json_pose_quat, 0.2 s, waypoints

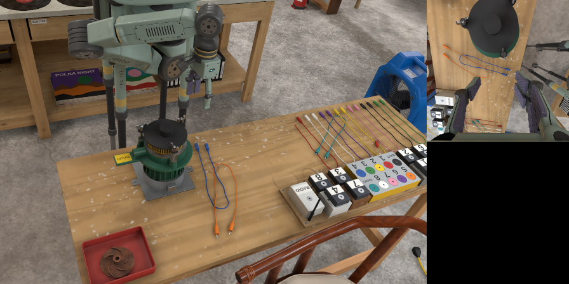R 527 -1 297, 0 0 -100, -99 -13 0, 68. Base. Camera 1357 -430 998, -62 38 -69, 41 90 13
{"arm": {"position": [0.527, -0.001, 0.297], "rotation": [0.001, 0.751, -0.661, 0.000], "gripper": 0.068}, "base": [0.000, 0.000, 0.000]}

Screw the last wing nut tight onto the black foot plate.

{"arm": {"position": [0.536, 0.039, 0.302], "rotation": [-0.002, 0.751, -0.660, 0.000], "gripper": 0.070}, "base": [-0.001, 0.000, 0.000]}
